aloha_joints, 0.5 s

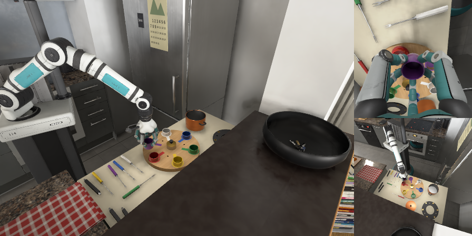R joints -60 48 81 0 51 -73, 379 542 120, 0 0 -100, -68 74 0, 47, tips 0 -31 145, 29 -9 145, 18 25 145, -19 25 145, -30 -10 145. Torso joints 722. Base. Camera 1165 297 809, -73 40 -55, 47 88 0
[-1.039, 0.833, 1.420, -0.002, 0.888, -1.272, 0.30, 0.000, -0.031, 0.145, 0.029, -0.009, 0.145, 0.018, 0.025, 0.145, -0.019, 0.025, 0.145, -0.030, -0.010, 0.145, 0.722, 0.000, 0.000, 0.000]

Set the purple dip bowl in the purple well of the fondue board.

[-1.187, 0.899, 1.419, 0.002, 0.821, -1.260, 0.20, 0.000, -0.009, 0.134, 0.003, 0.000, 0.130, -0.001, 0.002, 0.128, -0.001, 0.002, 0.129, -0.001, -0.002, 0.129, 0.722, 0.000, 0.000, 0.000]
